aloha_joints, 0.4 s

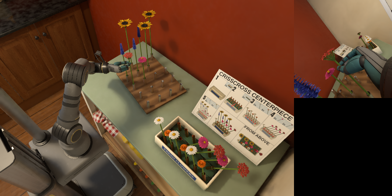R joints -17 31 28 110 77 -102 40, 515 119 228, 98 -18 -3, -18 -97 13, 0, tips 12 32 104, 14 47 105, 6 37 58. Torso joints 540. Base. Camera 51 -544 1017, 39 43 -81, 74 -68 -1
[-0.299, 0.541, 0.486, 1.925, 1.352, -1.778, 0.692, 0.00, 0.012, 0.032, 0.104, 0.014, 0.047, 0.105, 0.006, 0.037, 0.058, 0.540, 0.000, 0.000, 0.000]

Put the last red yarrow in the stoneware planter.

[-0.298, 0.527, 0.489, 1.925, 1.356, -1.776, 0.679, 0.00, 0.013, 0.035, 0.103, 0.014, 0.044, 0.104, 0.006, 0.037, 0.057, 0.540, 0.000, 0.000, 0.000]
